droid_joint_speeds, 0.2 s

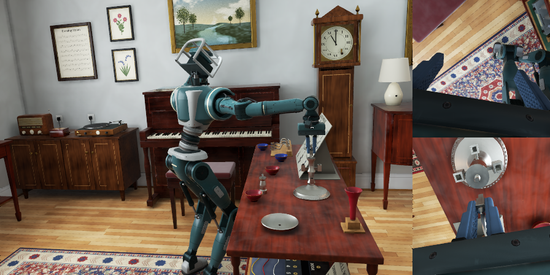R joints 90 110 -83 57 -94 96 -100, 126 -778 188, 0 0 -100, -72 69 0, 13. L joints 153 -16 132 128 40 52 -73, 299 379 244, 0 -1 -100, -6 -100 1, 110. Torso joints 389. Base. Camera -1035 -1795 592, 51 83 -21, 84 -54 -6

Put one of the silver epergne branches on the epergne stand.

[0.04, 0.05, -0.44, 0.04, 0.20, -0.34, 0.00, 1.00, 0.00, 0.00, 0.00, 0.00, 0.00, 0.00, 0.00, 0.00, 0.000, 0.000, 0.000, 0.00]
